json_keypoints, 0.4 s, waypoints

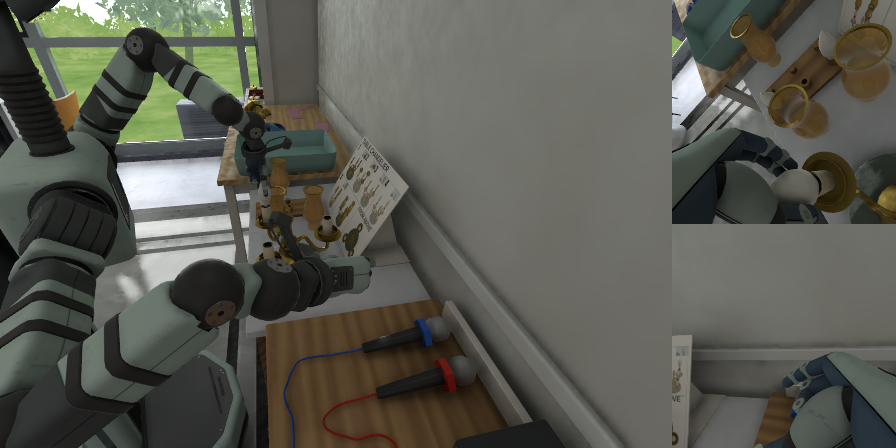R 458 -419 288, 41 72 -57, 87 -49 1, 47, tips 12 -1 104, 12 79 105, 5 37 62, -9 34 55. L 462 51 205, -4 -37 -93, -14 -92 37, 33, tips 13 -15 105, 20 -60 106, 5 -60 106, -8 -34 55. Base. Camera 229 -776 648, 42 72 -55, 87 -49 1
{"right": {"points": [408.7, -504.4, 355.7, 428.5, -402.2, 287.4, 486.6, -435.0, 287.8], "thumb": [12.4, -1.4, 104.3], "index": [12.4, 79.4, 105.3], "middle": [5.0, 36.5, 62.4], "ring": [-8.6, 33.6, 55.2]}, "left": {"points": [467.7, 95.6, 316.8, 458.8, 26.9, 215.3, 466.1, 75.4, 195.6], "thumb": [12.6, -14.6, 104.8], "index": [20.0, -59.6, 105.6], "middle": [5.3, -60.3, 105.7], "ring": [-8.2, -33.8, 55.2]}, "base": [0.0, 0.0, 0.000]}

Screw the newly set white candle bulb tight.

{"right": {"points": [408.8, -505.1, 355.4, 428.6, -403.0, 287.1, 486.6, -435.7, 287.4], "thumb": [12.4, -2.0, 104.4], "index": [12.5, 79.5, 105.3], "middle": [5.0, 36.7, 62.2]}, "left": {"points": [493.4, 82.1, 316.9, 452.0, 36.9, 212.1, 474.9, 61.3, 198.8], "thumb": [13.6, -30.6, 101.8], "index": [19.0, -53.6, 104.6], "middle": [5.3, -54.3, 103.7], "ring": [-8.2, -33.9, 51.1]}, "base": [0.2, 0.0, 0.000]}
